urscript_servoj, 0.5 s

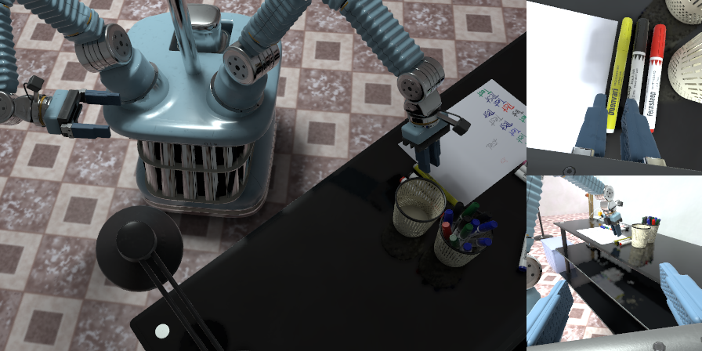R joints -3 4 -4 120 66 80 45, 386 -47 785, -9 99 -10, 97 11 22, 94. L joints 57 2 3 97 -7 42 171, 348 652 633, 31 26 -91, 69 -72 3, 19. Torso joints 190. Camera 1011 410 1688, -49 -11 -87, -13 99 -5
servoj([-0.0602, 0.0737, -0.0637, 2.0961, 1.1465, 1.4001, 0.7926]) # right
rq_move(0) # right
servoj([0.9887, 0.0334, 0.0565, 1.6873, -0.1284, 0.7358, 2.9834]) # left
rq_move(203) # left
set_torso([0.190])

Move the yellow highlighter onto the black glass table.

servoj([0.9953, 0.0874, 0.0415, 1.7062, -0.1144, 0.6831, 2.9628]) # left
rq_move(204) # left
